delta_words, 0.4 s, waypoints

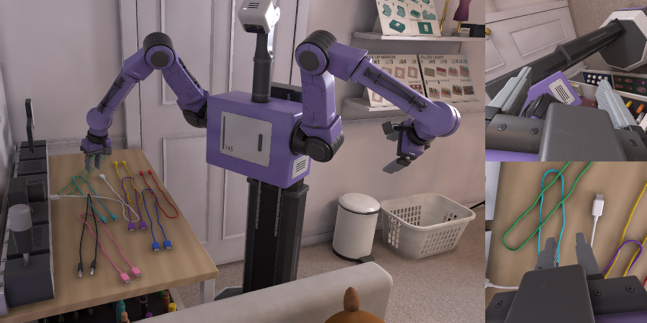R -525 594 1423, -26 94 20, 63 0 78, 29. L 439 371 1092, -18 67 72, -21 69 -70, 94. Base. Camera 675, 2 36 93, 100 -5 0

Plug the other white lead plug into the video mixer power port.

R right 20 down 2 away 55 cw 16 L right 0 B500500500
